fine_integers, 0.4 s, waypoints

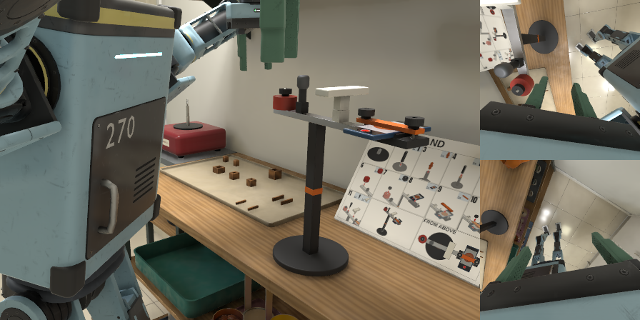R 374 -217 493, 0 0 -100, 0 -100 0, 110. L 260 228 454, 3 3 -100, -88 -48 -4, 44. Base. Camera 432 -654 498, -22 94 -27, 97 23 0
37364,-21671,49287,31414,21,49,11000,26027,22850,45373,-26650,15887,-127,4391,0,0,0

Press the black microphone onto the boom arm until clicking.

37379,-21655,49284,31405,15,80,11000,25887,22718,45173,-26701,15926,-90,4391,6,-2,-1
